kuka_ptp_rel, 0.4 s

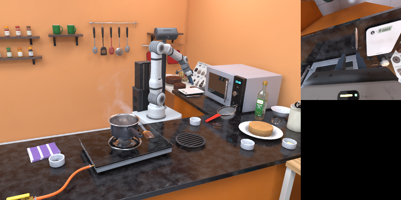R joints -104 -7 125 -20 43 47, 9 409 153, 14 39 -91, -93 36 1, 32. Torso joints 381. Base. Camera 1650 -1088 740, -79 51 -33, 54 84 2

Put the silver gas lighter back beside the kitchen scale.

PTP_REL {A1 0.88, A2 -2.19, A3 -1.24, A4 1.45, A5 2.98, A6 -2.61}
